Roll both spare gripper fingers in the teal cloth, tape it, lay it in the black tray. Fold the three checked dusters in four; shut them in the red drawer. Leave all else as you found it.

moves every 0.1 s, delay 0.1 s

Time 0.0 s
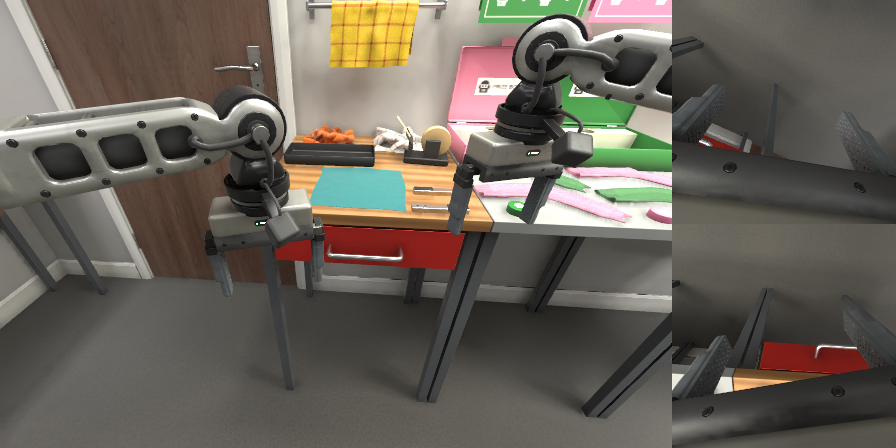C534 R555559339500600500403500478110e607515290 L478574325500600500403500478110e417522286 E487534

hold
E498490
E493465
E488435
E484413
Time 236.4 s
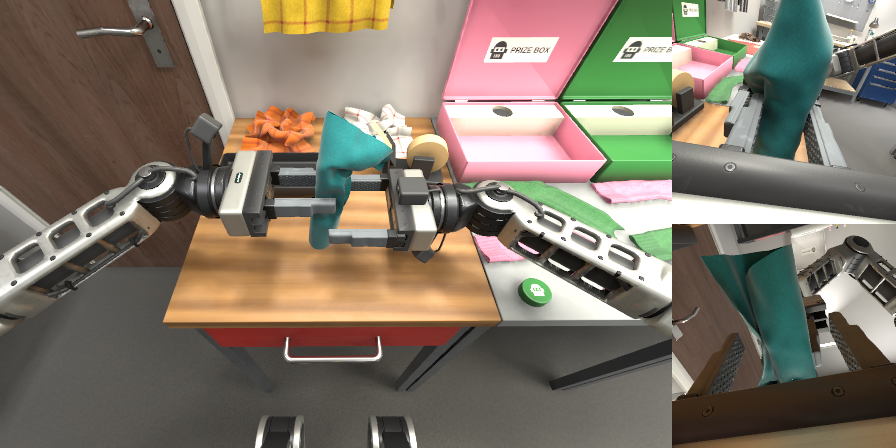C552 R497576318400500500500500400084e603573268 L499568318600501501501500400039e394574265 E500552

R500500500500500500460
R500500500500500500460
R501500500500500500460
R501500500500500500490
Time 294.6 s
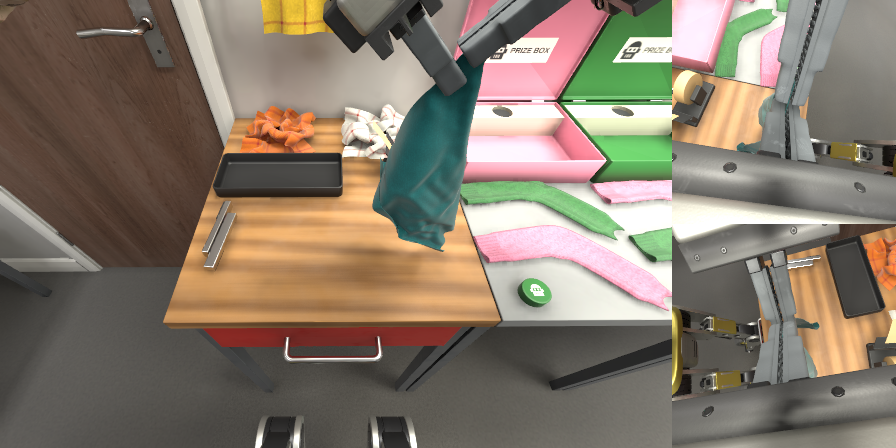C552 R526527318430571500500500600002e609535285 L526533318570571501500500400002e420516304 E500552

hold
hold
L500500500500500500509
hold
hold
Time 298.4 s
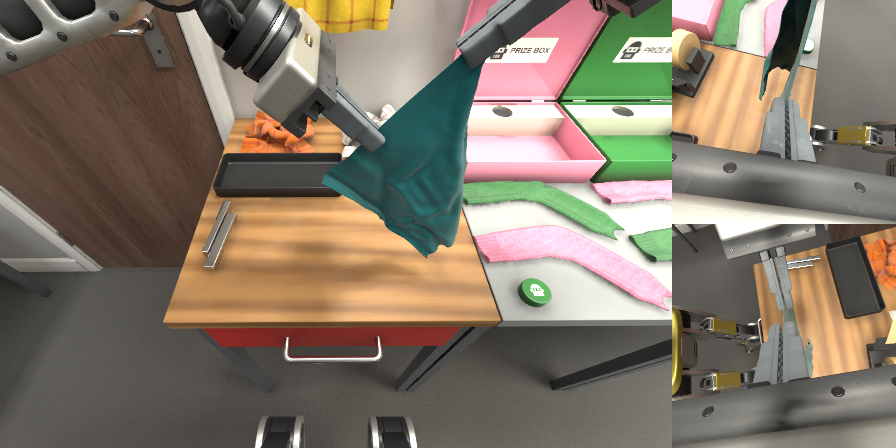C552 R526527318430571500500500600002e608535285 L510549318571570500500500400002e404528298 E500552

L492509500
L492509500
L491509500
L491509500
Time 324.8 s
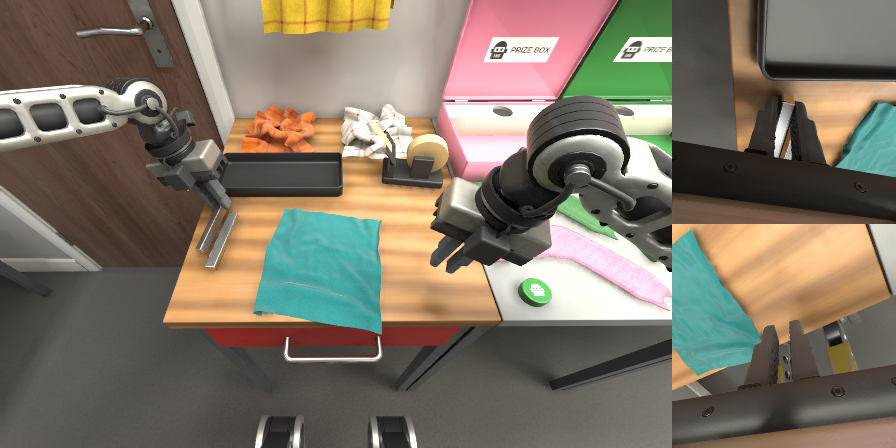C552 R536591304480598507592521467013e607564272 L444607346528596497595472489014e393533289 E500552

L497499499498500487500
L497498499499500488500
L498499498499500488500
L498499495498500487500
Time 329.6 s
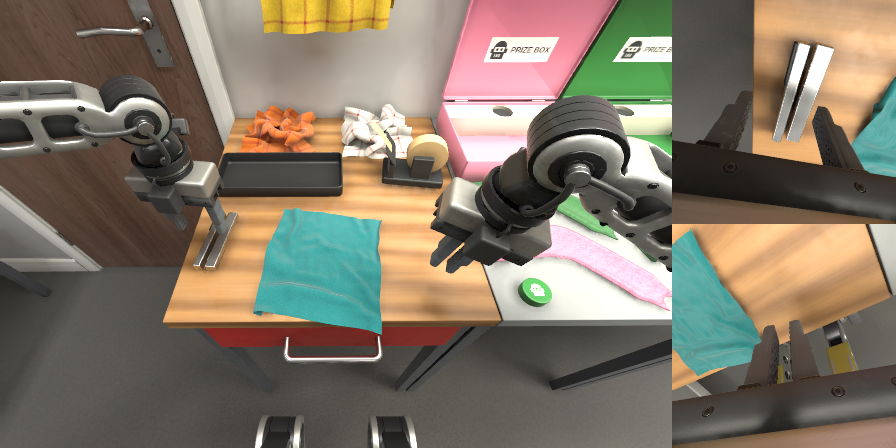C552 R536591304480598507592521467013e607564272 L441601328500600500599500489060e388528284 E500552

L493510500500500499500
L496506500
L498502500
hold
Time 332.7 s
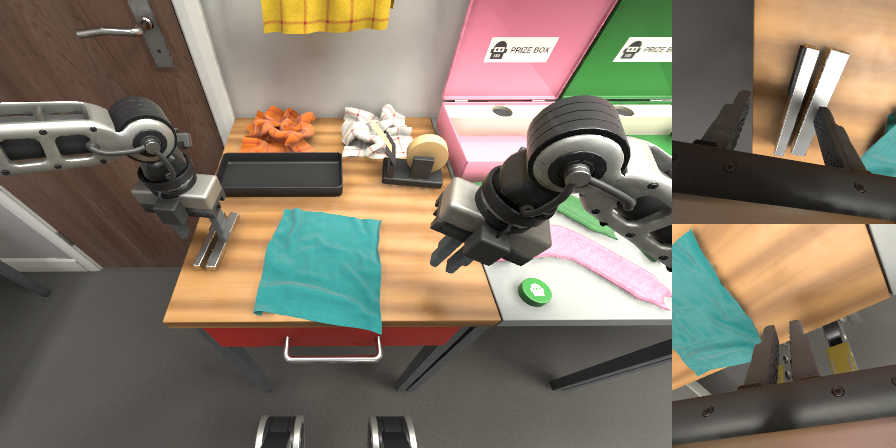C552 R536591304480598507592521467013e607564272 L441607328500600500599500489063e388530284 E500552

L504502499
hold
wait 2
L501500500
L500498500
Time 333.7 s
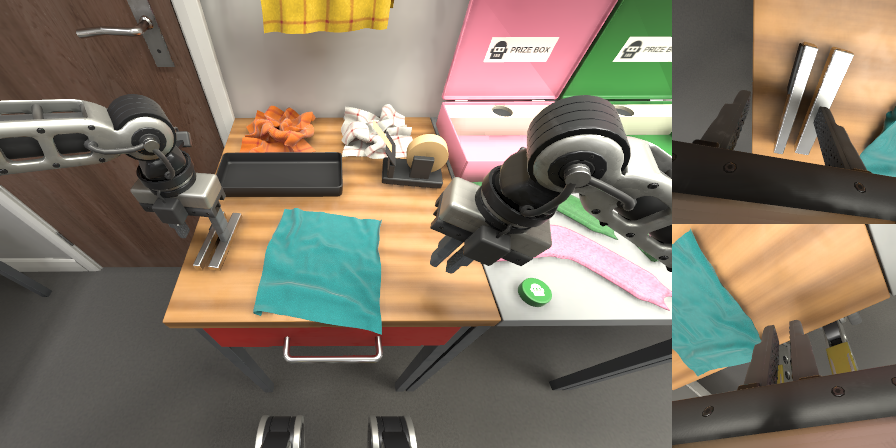C552 R536591304480598507592521467013e607564272 L440606328500600500599500489063e387530284 E500552

L494503501
L497505501
L499506500
L499507500
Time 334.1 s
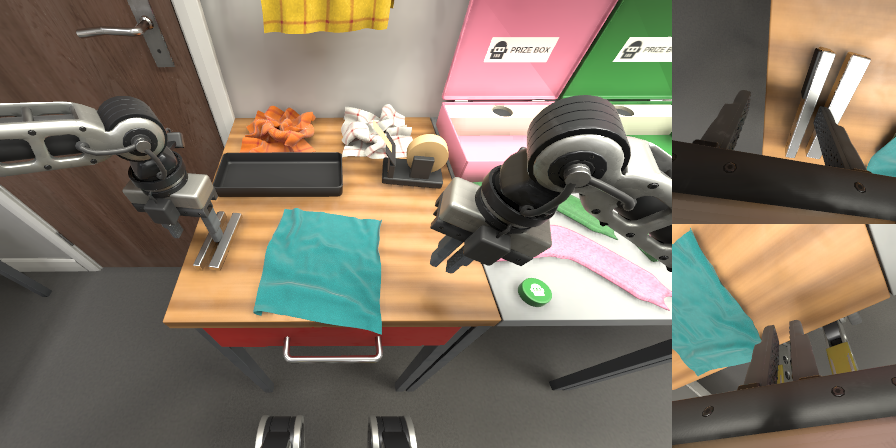C552 R536591304480598507592521467013e607564272 L437607329500600500599500489063e386530282 E500552

L498507500
L497506500
L495505500
L494503501
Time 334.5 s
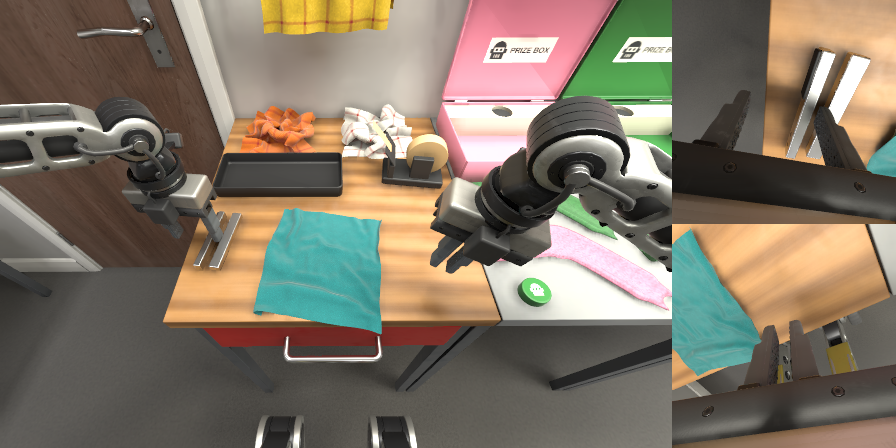C552 R536591304480598507592521467013e607564272 L437607329501600500599499489064e386531282 E500552

L494502501
L496501500
L496500500
L495499501
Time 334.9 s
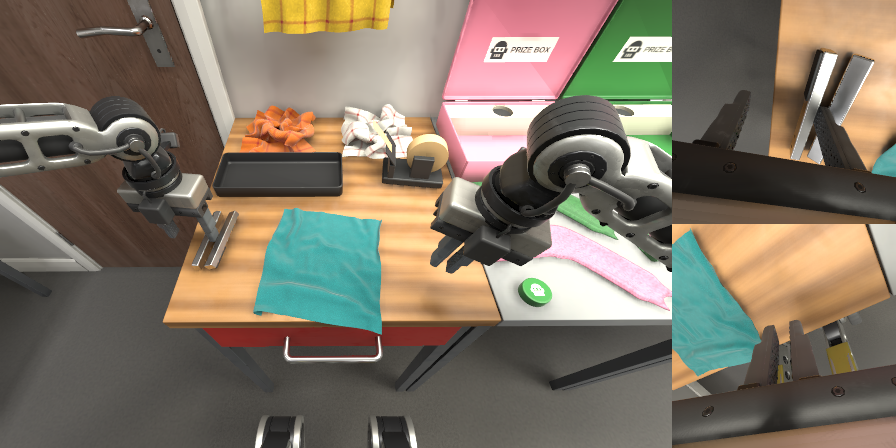C552 R536591304480598507592521467013e607564272 L435607329500600500599500489064e385531281 E500552

L494498501
L495498501
L495498501
L496497501
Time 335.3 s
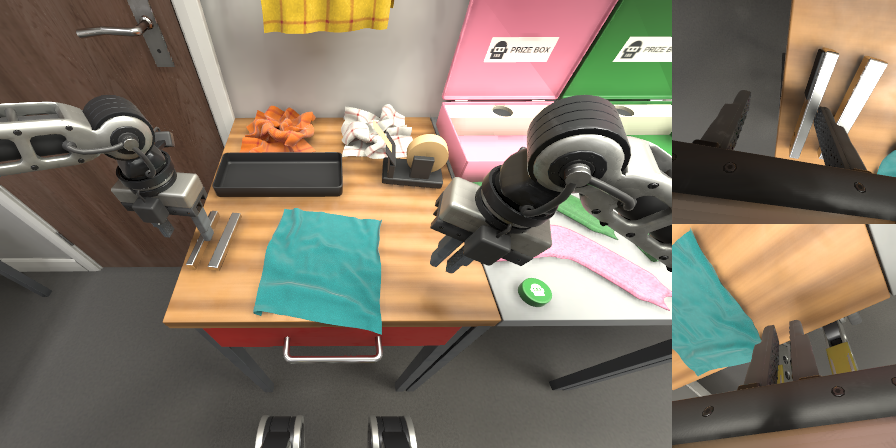C552 R536591304480598507592521467013e607564272 L433607329500600500599500489064e384530280 E500552

L500491500
L504486499
L503489499
hold
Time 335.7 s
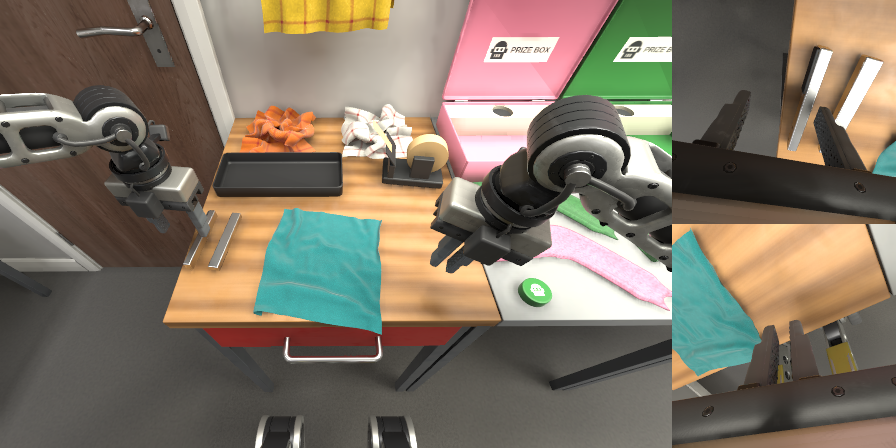C552 R536591304480598507592521467013e607564272 L433603329500600500599500489063e384529279 E500552

L500500500
hold
L501500500500500500518
L507501499
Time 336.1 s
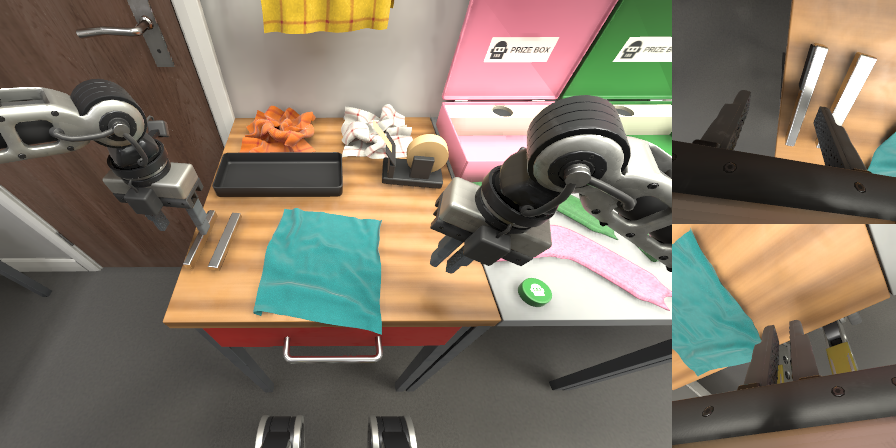C552 R536591304480598507592521467013e607564272 L433602329500600500599500489065e384529279 E500552

L515501498
L518500498
L517500498
L516502499
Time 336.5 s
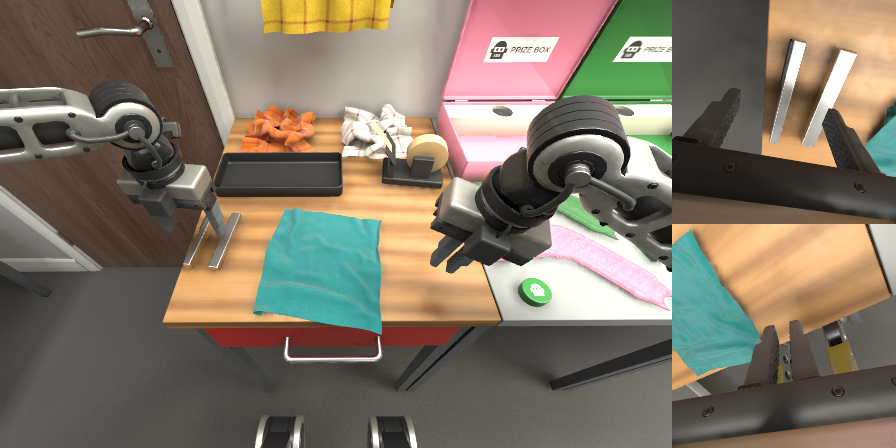C552 R536591304480598507592521467013e607564272 L439602328500600500599500489081e386529282 E500552

L515503499e508499509
L510505499e505498506
L505508499
L502510500
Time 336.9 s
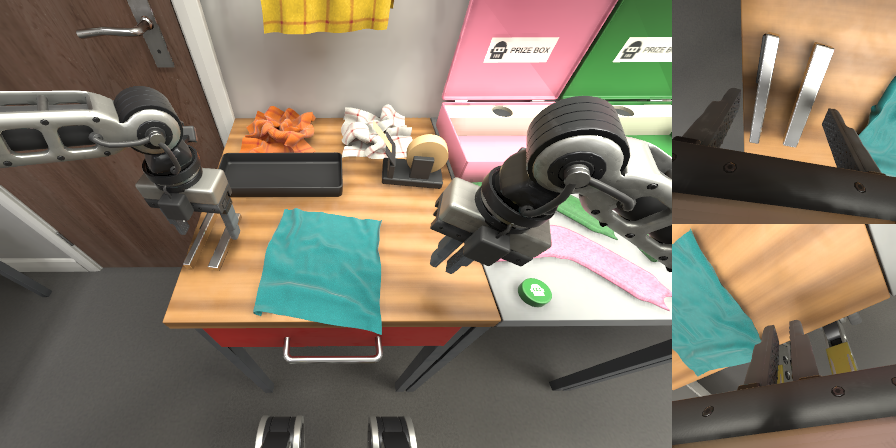C552 R536590304480598507592521467013e607564272 L444604328500600500599500489081e389528286 E500552

L501511500
L500512500
L500511500
L500506500
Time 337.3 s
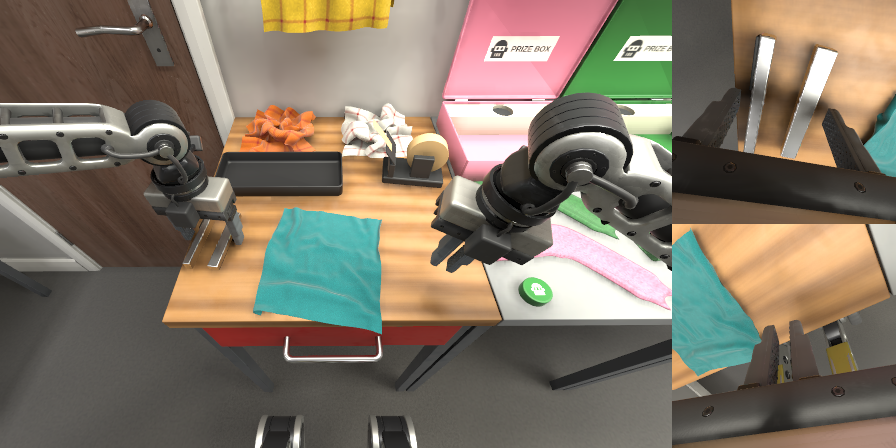C552 R536590304480598507592521467013e607564272 L445609328500600500599500489081e390531286 E500552

L500502500
hold
hold
L500500500500500500493
hold
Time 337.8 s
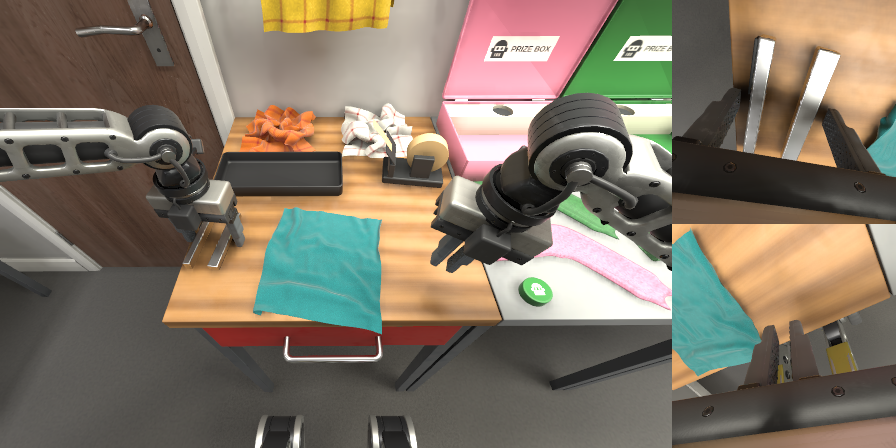C552 R536590304480598507592521467013e607564272 L445610328500600500599500489081e390531287 E500552

L500500500500500500493
hold
L500500500500500500493
hold
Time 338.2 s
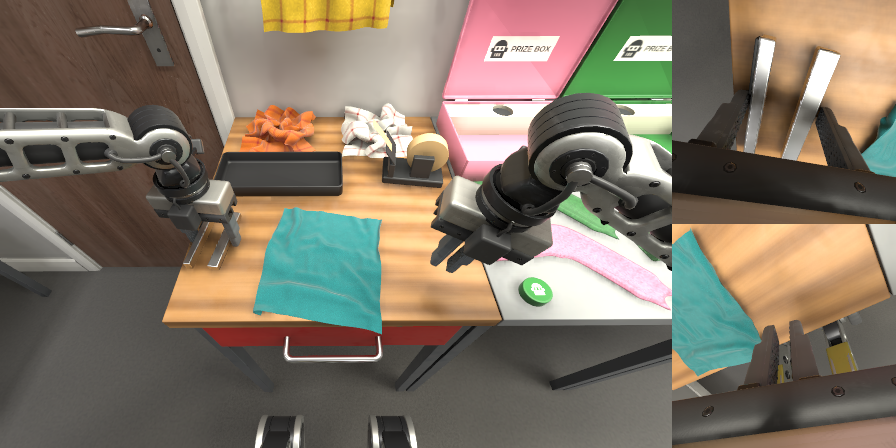C552 R536590304480598507592521467013e607564272 L445610328500600500599500489060e390531287 E500552

L500500500500500500493
hold
L500500500500500500493
hold
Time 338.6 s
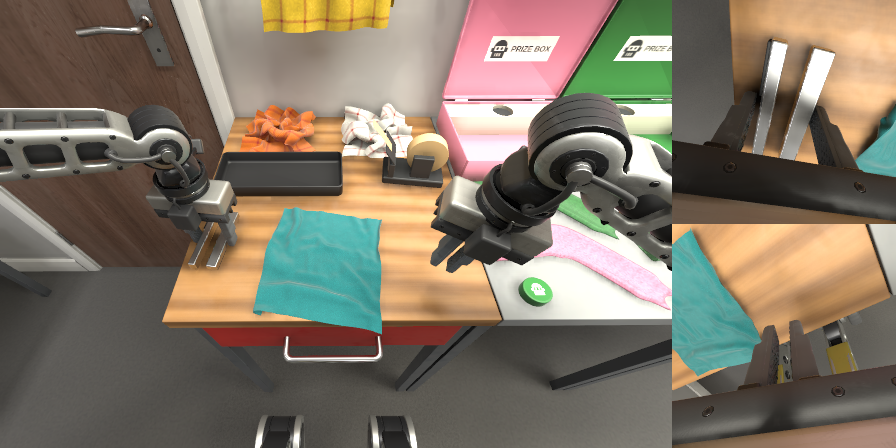C552 R536590304480598507592521467013e607564272 L445610328500600500599500489046e390531287 E500552

L500500500500500500493
hold
L500500500500500500493
hold
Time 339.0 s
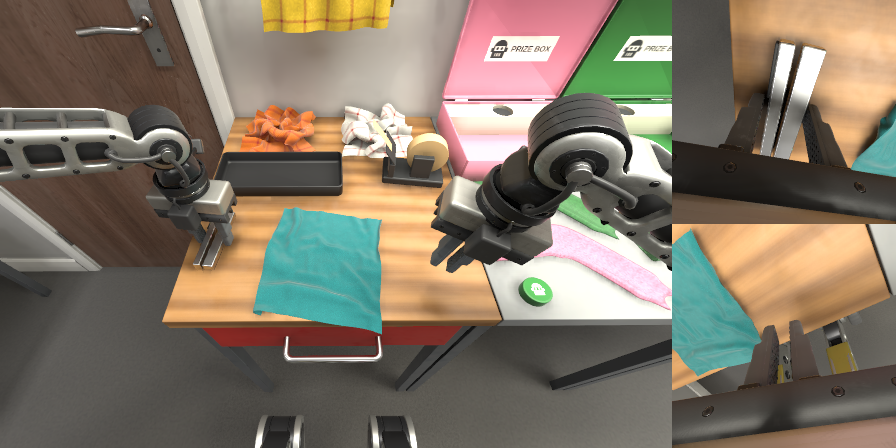C552 R536590304480598507592521467013e607564272 L445610328500600500599500489033e390531287 E500552

L500500499500500500493
hold
L500500500
hold
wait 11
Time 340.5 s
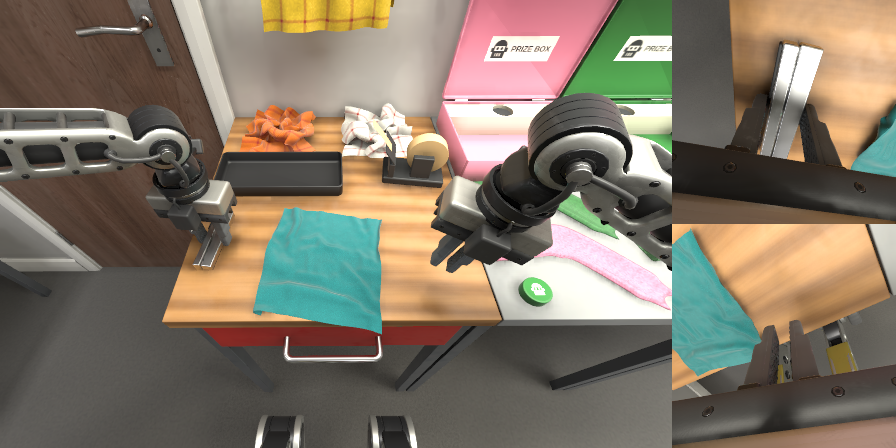C552 R536590304480598507592521467013e607564272 L445610328500600500599500489033e390531286 E500552

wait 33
L500495500
L501491500
L501488500
L501488500
L502488500500500499500
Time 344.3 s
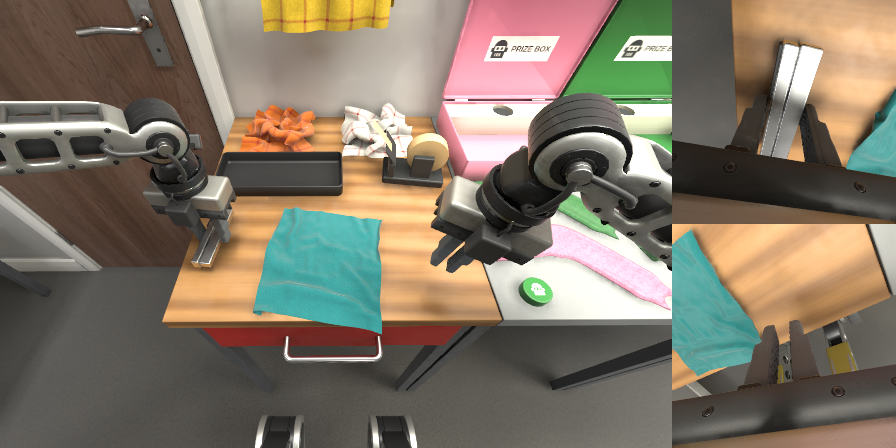C552 R536590304480598507592521467013e607564272 L445606328500600500599500489033e390530286 E500552

L504489499500501499500
L508491497500507500500
L512493496500513500500
L514494495500516500500
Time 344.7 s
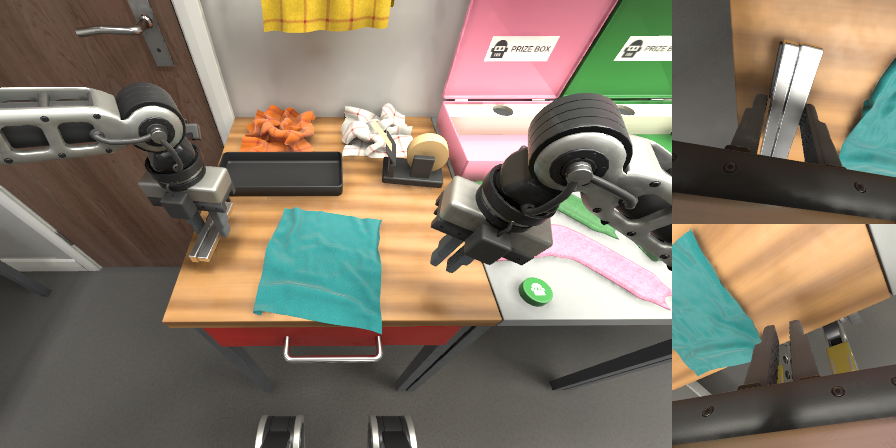C552 R536590304480598507592521467013e607564272 L447602327500600500599500485033e390528286 E500552

L514495495500516500500
L515495495500516500500
L516495494500516500500
L516495494500516500500
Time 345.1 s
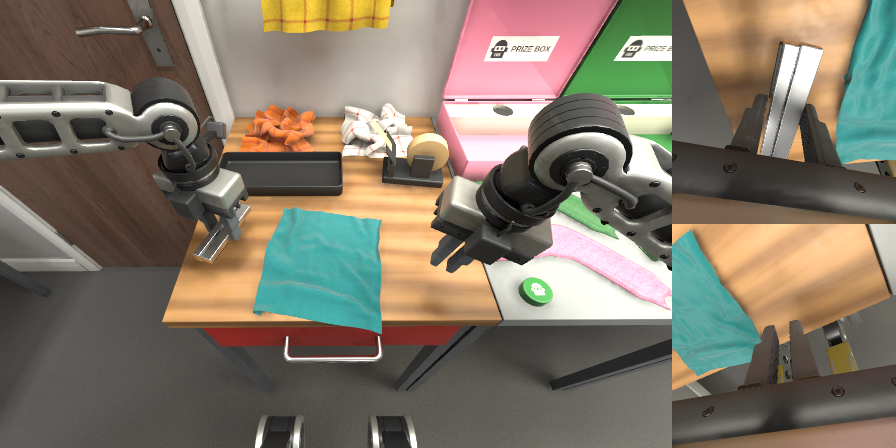C552 R536590304480598507592521467013e607564272 L453600325500600500592500462033e392528289 E500552

L515496495500516500500
L515495495500516500500
L515495494500515500500e509494507
L516495494500515500500
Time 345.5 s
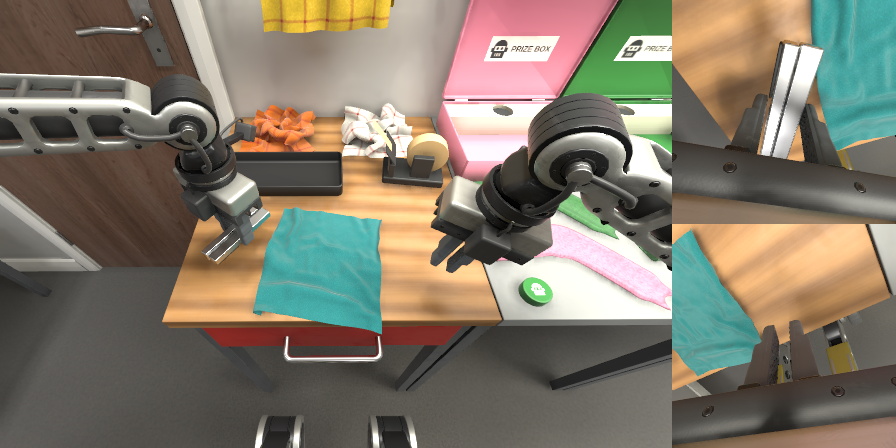C552 R536590304480598507592521467013e607564272 L461598322500600500579500438033e397526293 E500552

L516495494500516500500
L516496494500516500500
L516497494500516500500
L517500494500516500500
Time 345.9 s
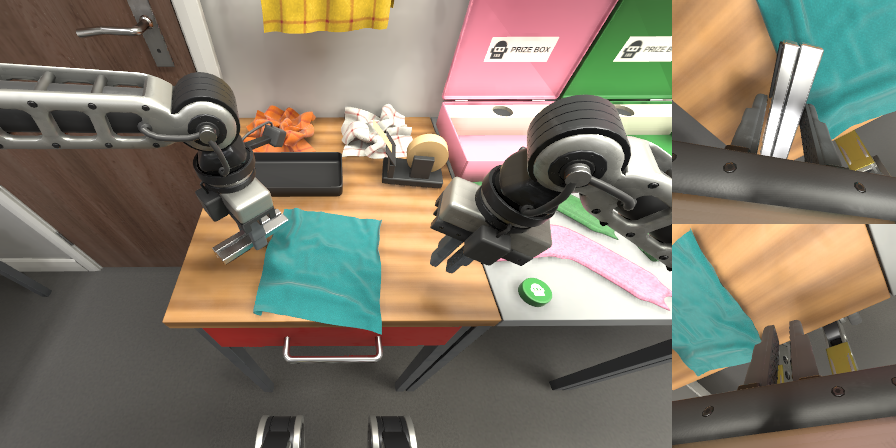C552 R536591304480598507592521467013e607564272 L467596320500600500564500423033e400526295 E500552

L517502494500516500500
L518504494500517500500
L518505493500517499500
L518505493500517499500
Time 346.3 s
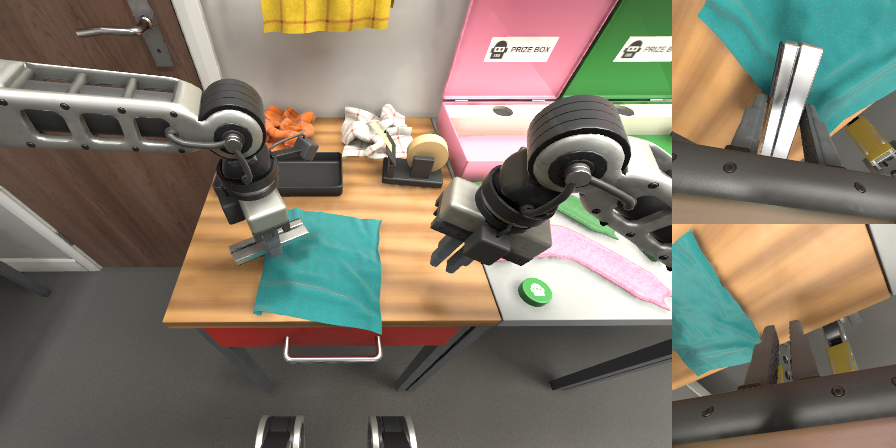C552 R536590304480598507592521467013e607564272 L474597317500600500543500410033e406527299 E500552

L518505493500517500500
L519506493500516500500
L519506493500516500500
L518505493500517500500
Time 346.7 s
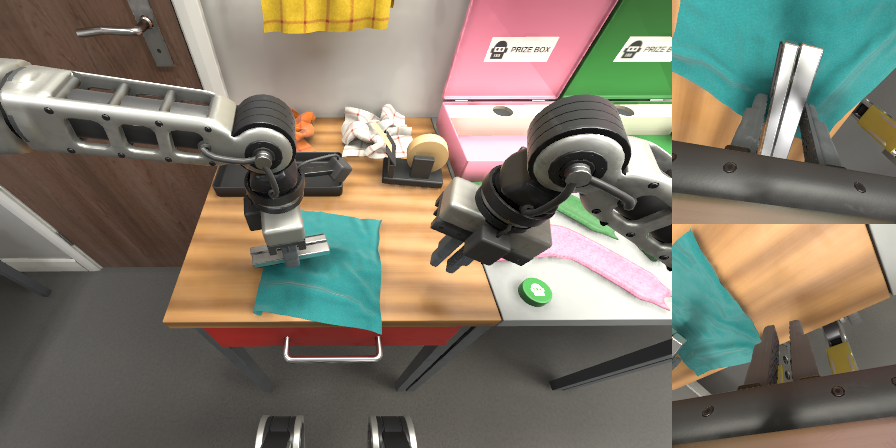C552 R536590304480598507592521467013e607564272 L482600314500600500519500402033e413528302 E500552

L518505493500517500500
L517505494500517500500
L514506495500515500500
L510507496500509500500
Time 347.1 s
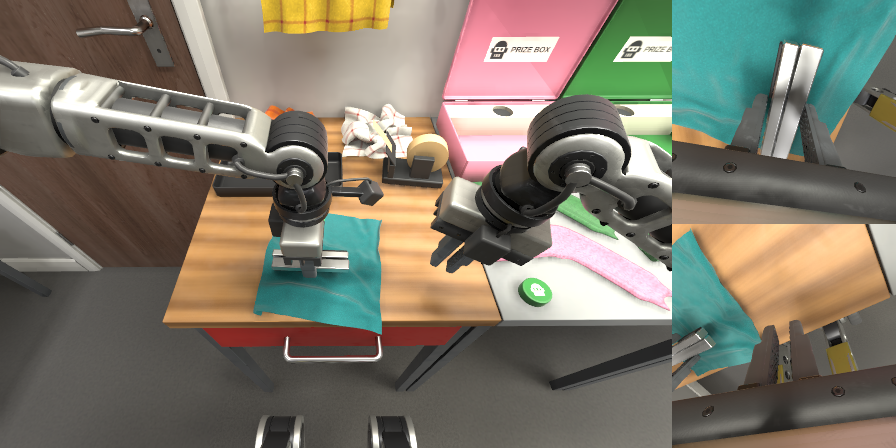C552 R536590304480598507592521467013e607564272 L490602311500600500493500400033e420530305 E500552

L505508498e507500502
L502509499e504501501
L501509500
L500510500
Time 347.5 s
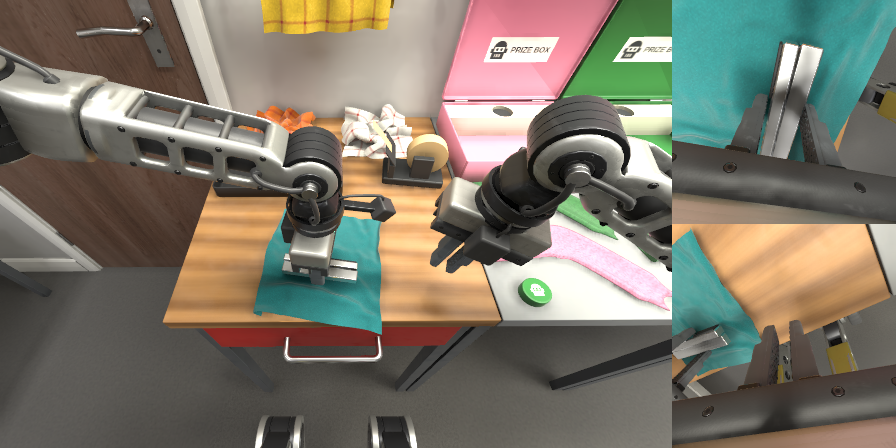C552 R536591304480598507592521467013e607564272 L493606310500600500485500401033e423531306 E500552

L500508500
L500505500
hold
hold
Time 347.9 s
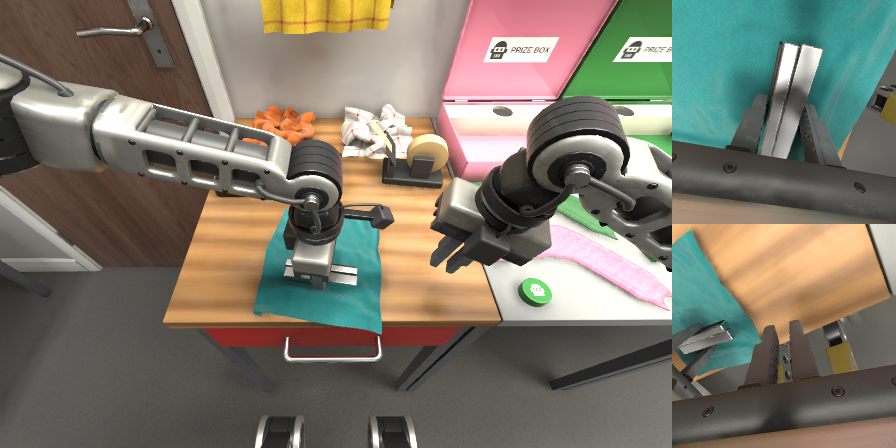C552 R536591304480598507592521467013e607564272 L493610310500600500485500401033e424533306 E500552

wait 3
L500499500
hold
hold
L500499500500501500511
hold
hold
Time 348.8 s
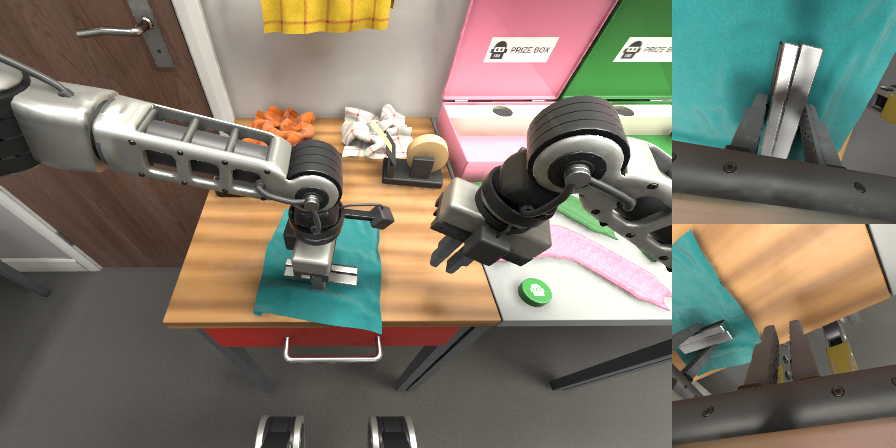C552 R536591304480598507592521467013e607564272 L493609310500600500485500401035e424533306 E500552

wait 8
L500501500
hold
hold
hold
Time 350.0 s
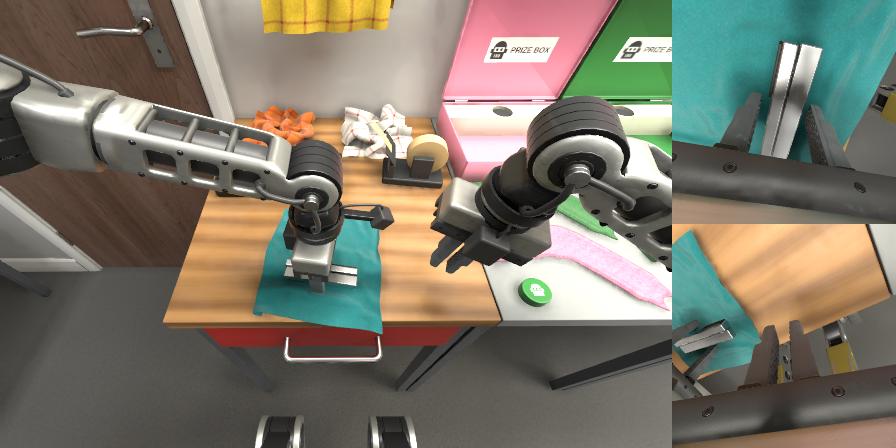C552 R536591304480598507592521467013e607564272 L493610310500600500484500401044e424533306 E500552

R496501499498507499500e498498506 L500496500
R493503498496514498500e495496511 L500493500
R492504497496517498500e494494512 L499492500
R491503497496517498500e494494513 L499493500500499500500
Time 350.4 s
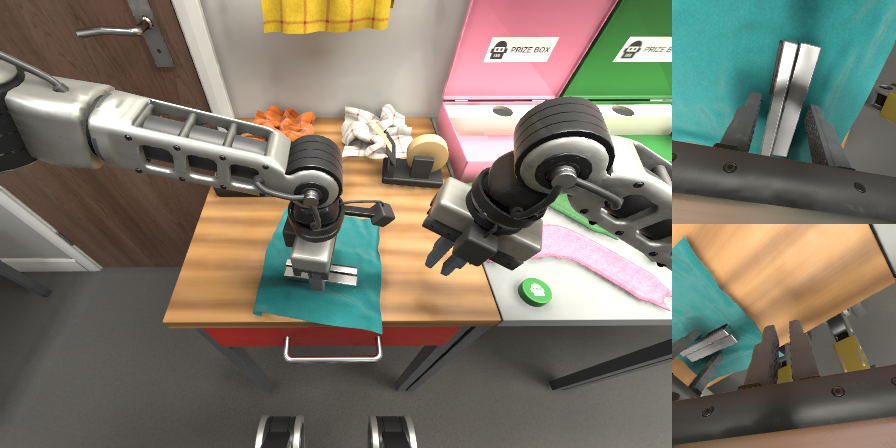C552 R534591304483598506587518454013e606563274 L493608310500600500484500401044e424532306 E500552

R491503497496517498500e493494513 L500492500
R491504497496517497500e492494513 L500492500
R491504497496517498500e491494513 L498493499
R489504497496517498500e492495513 L495494497
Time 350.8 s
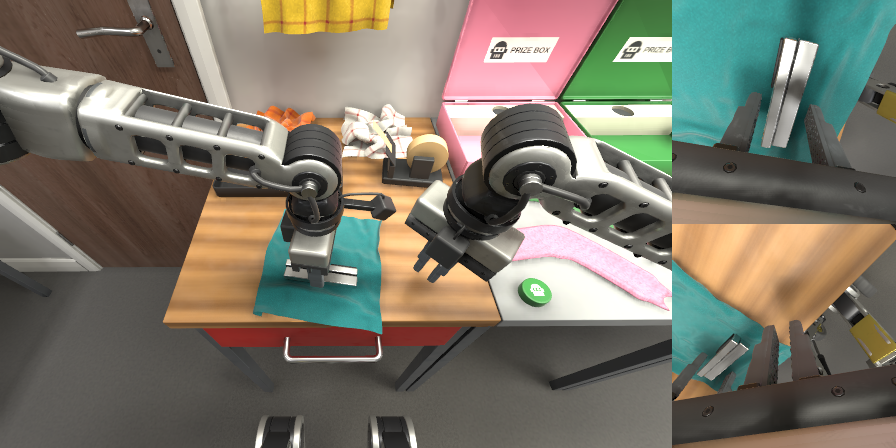C552 R530593302488599504573511433013e603561280 L493604310500600500485500401044e423531306 E500552

R486505496496518498500e487496515 L490495493
R483507495498518497500e483497516 L484496490
R481508494499517497500e479503515 L479498488
R480508494498517497500 L477498487
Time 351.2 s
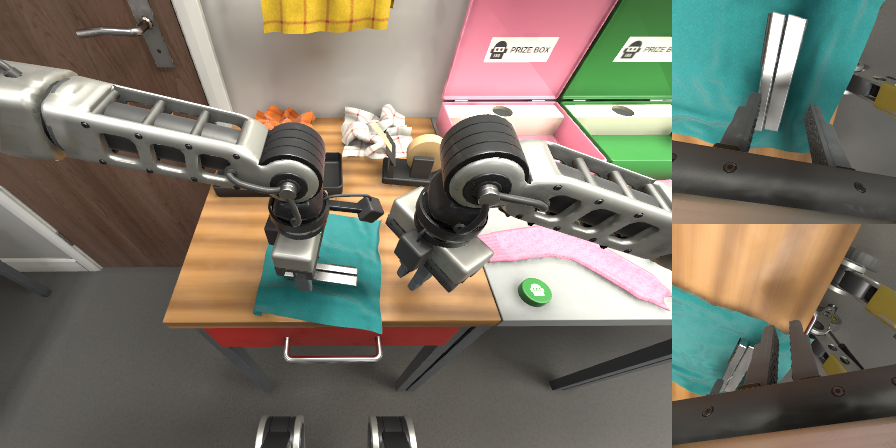C552 R523596300493600502550505414013e596559287 L486602306500600500485500401044e416529304 E500552

R479508494498517497500 L477498487500500500500
R479509494499517497500 L477499487
R479509494499517497500 L476499486
R481508494498516497500 L478499487
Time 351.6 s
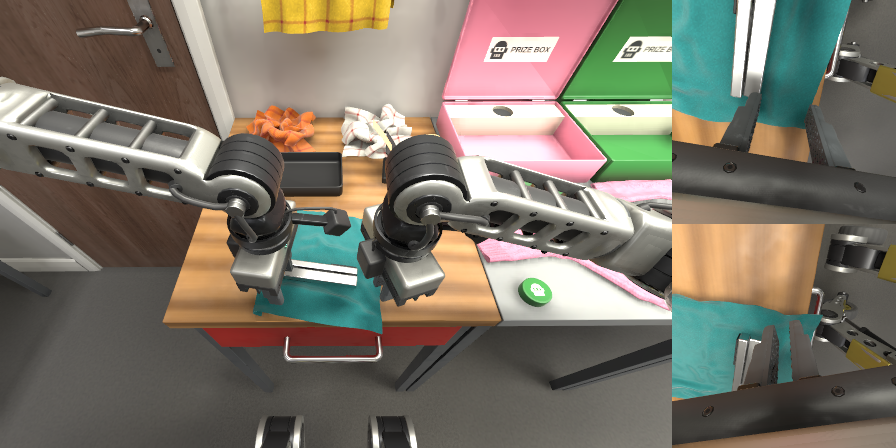C552 R514600298498600501526501404013e584565292 L476601300500600500485500401044e406528299 E500552

R488504496499510498500 L487499492
hold
L500500500
hold
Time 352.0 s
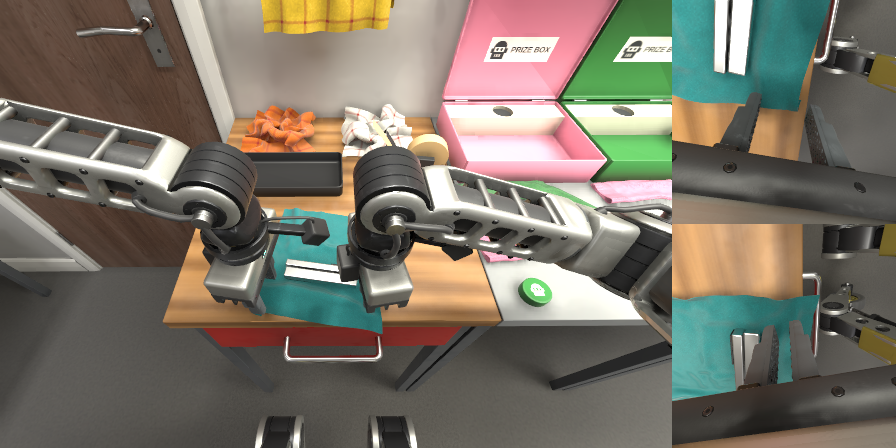C552 R511601297500600500518500402013e580566293 L472601298500600500485500401044e402528297 E500552

hold
hold
R500501500500500500511 L500500500500500500480
hold
R500500500
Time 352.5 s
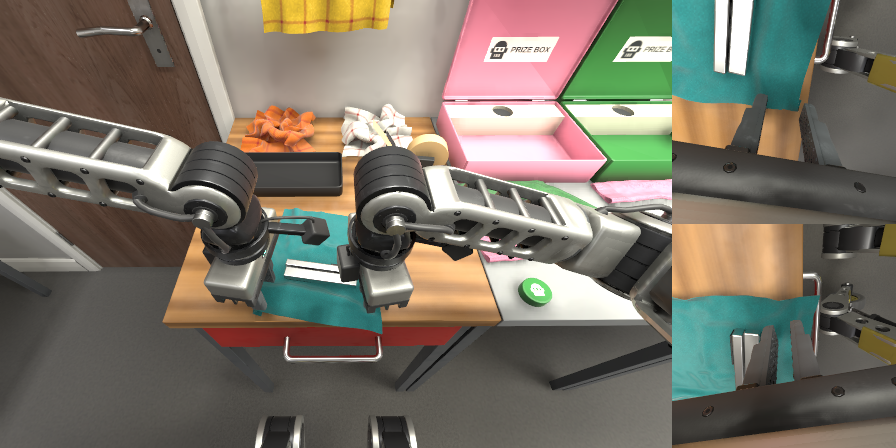C552 R511601297500600500518500402024e580566292 L472601298500600500485500401024e403528297 E500552

hold
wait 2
R500506495500501500500 L500505499
R500511491500502500500 L500511498
R500513490500503500500 L500513497
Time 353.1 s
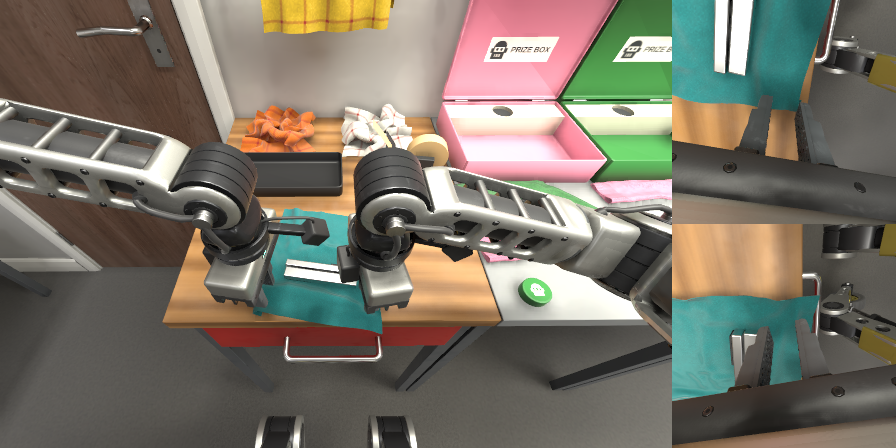C552 R511602296500600500517500402024e580567292 L472602298500600500485500401024e403528297 E500552

R499512492e500512491 L501511498
R499510494500501500500e500511491 L501509499
R500507496 L500508499
R500506498 L500506500
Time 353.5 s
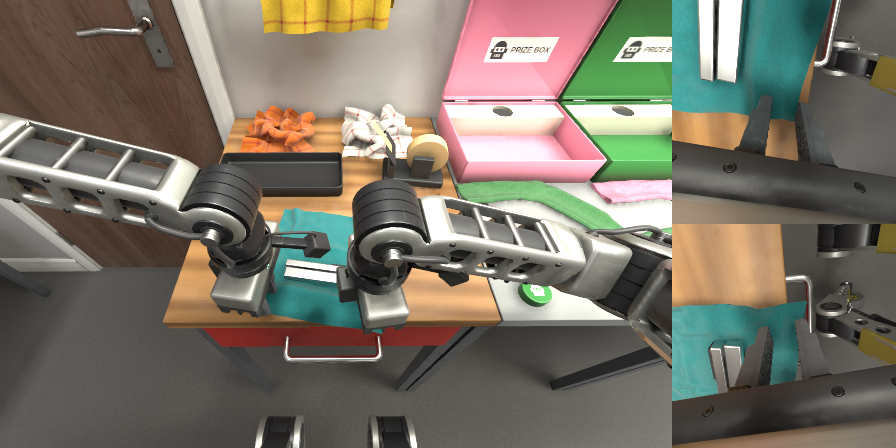C552 R511608292500600500514500401024e580572288 L473608297500600500485500401024e403532297 E500552

R500506500 L500505501
R500506500 L500505500
R500505500 L500505500
R500503500
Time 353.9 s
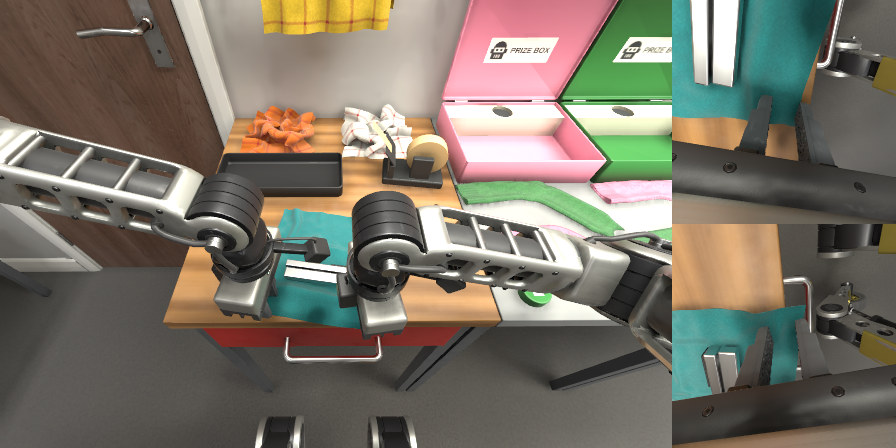C552 R511610292500600500514500401024e580572287 L472610297500600500485500401024e404533297 E500552

hold
hold
R500500502
R500500505
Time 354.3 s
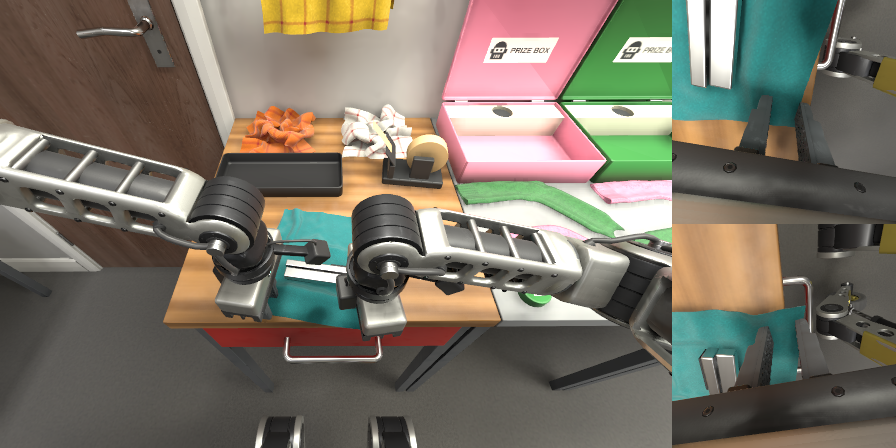C552 R511611292500600500514500401024e580573287 L473610297500600500485500401024e404533297 E500552

R500500506
R500500505
R500500505
R500500506
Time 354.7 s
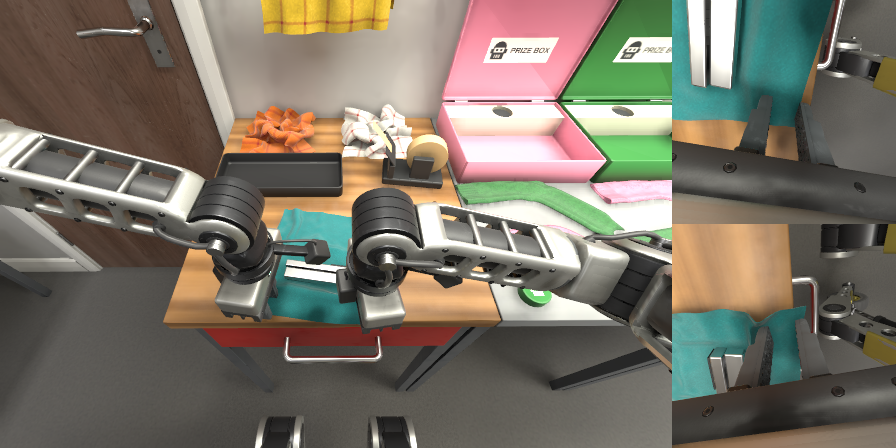C552 R511611294500600500514500401024e580572288 L473610297500600500485500401024e404533297 E500552

R500501506
R500501505
R500500503500501501500
hold
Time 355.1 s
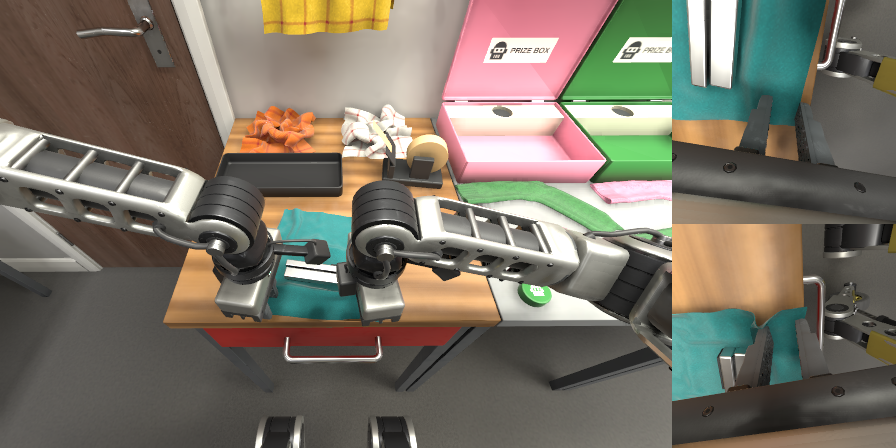C552 R511611296500600500514500401024e580571288 L473610297500600500485500401024e404533297 E500552

R500501500500500500500
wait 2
L500501500
hold
R500502500 L500502500
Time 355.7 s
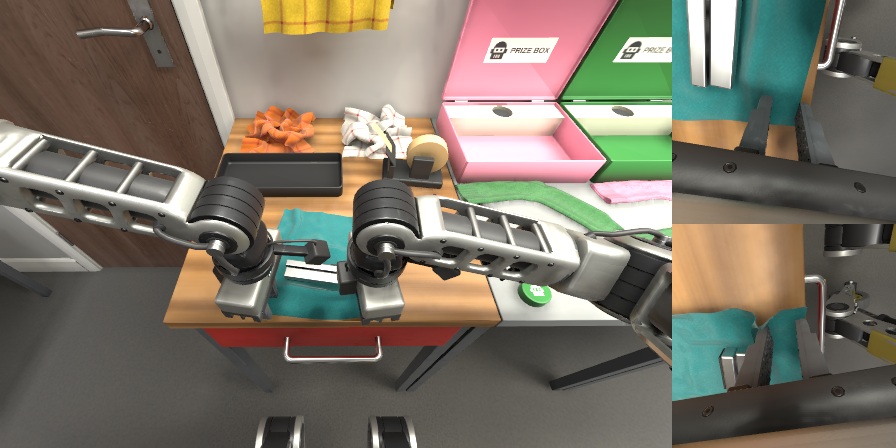C552 R511611296500600500514500401024e581571288 L472611297500600500485500401024e404533297 E500552

hold
hold
L500502500
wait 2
R500503500500500500490 L500502500500500500490
R500502500500500500490 L500502500500500500490
R500502500500500500490 L500502500500500500492
R500502500500500500493 L500502500500500500493
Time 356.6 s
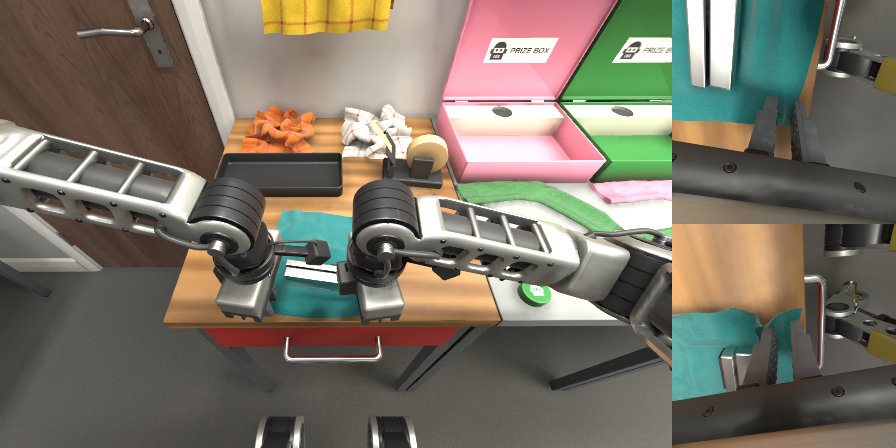C552 R511611297500600500514500401014e581571288 L473611298500600500485500401008e404533297 E500552

R500502500500500500494
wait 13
R501503500
hold
R500502500
hold
hold
hold
hold
hold
R501503500
hold
R500502500
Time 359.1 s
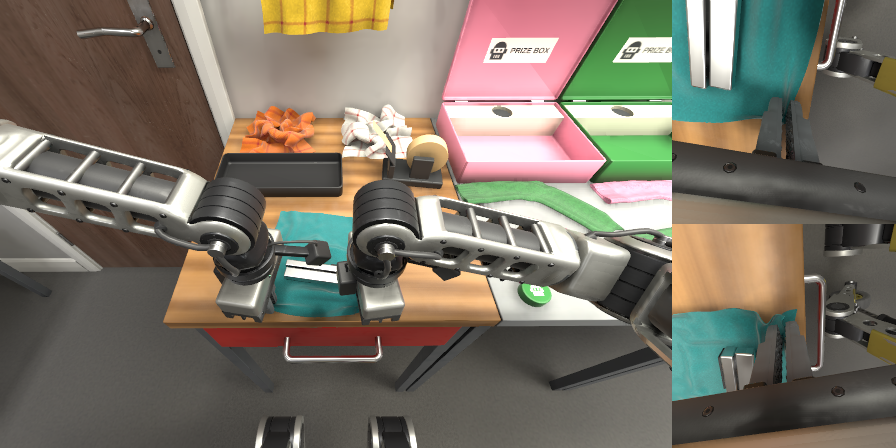C552 R511611297500600500514500401006e581571288 L473611297500600500485500401006e404533298 E500552

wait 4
R501503500
hold
R501502500
hold
R500503500500500500490
hold
R501502500
hold
